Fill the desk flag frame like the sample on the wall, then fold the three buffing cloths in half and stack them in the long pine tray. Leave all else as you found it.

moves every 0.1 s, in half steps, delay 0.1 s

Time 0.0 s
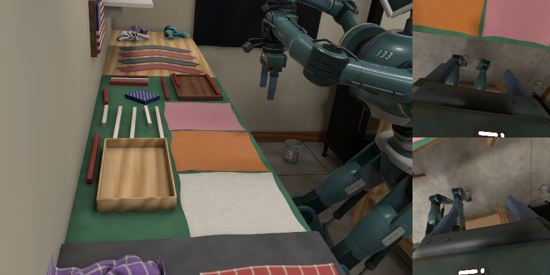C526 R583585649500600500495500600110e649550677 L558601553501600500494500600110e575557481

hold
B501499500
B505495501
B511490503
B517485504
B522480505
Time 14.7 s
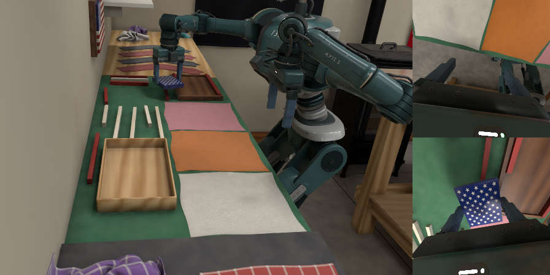C526 R476620619500600500586501550083e500574688 L554593485500600500484500599110e619572468

R554500523500528500500
R554500523501528498500
R553500525501528498500e520492530
R551502524500526500500
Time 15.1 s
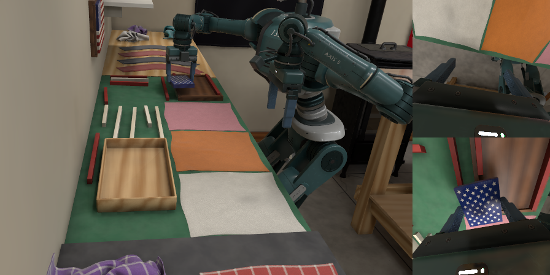C526 R487620624500600500595500531083e504574695 L554593485500600500484500599110e619572468

R539512517500518500500
R522522510500512500500
R507524504
R502518501
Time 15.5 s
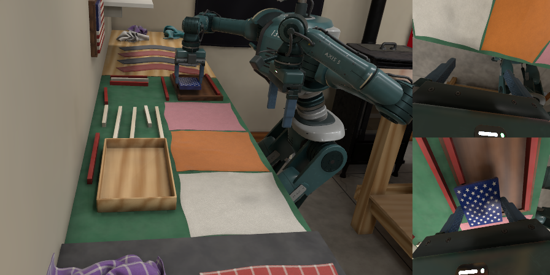C526 R494623627500600500598500519083e508574700 L554593485500600500484500599110e619572468

R500510500
hold
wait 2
R503500499
R505502498
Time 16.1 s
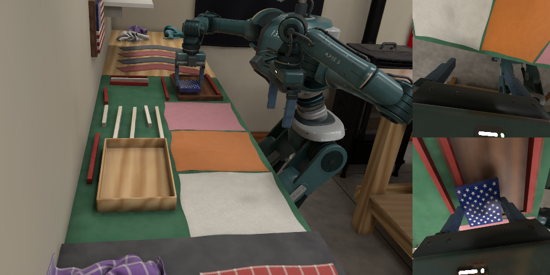C526 R494624627500600500598500519083e508575700 L554593485500600500484500599110e619572468

R505504498
R503506499
R503508499
R503510499
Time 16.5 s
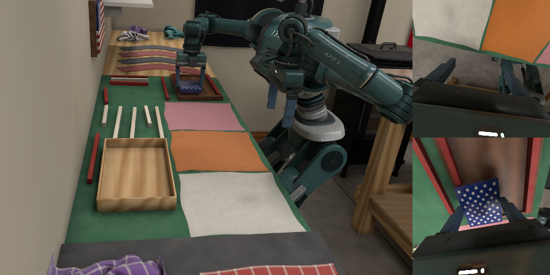C526 R495625627500600500598500519083e508576700 L554593485500600500484500599110e619572468

R500510500
R500510500
R500510500
R500508500
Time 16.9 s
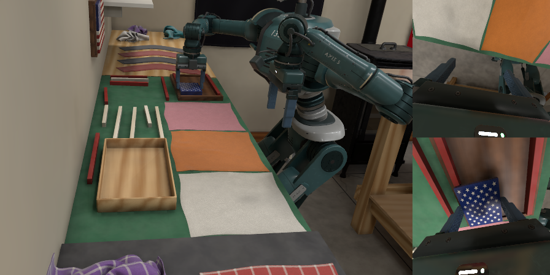C526 R496627627500600500598500519083e508577700 L554593485500600500484500599110e619572468

R498506499
R498504499
hold
R500502500
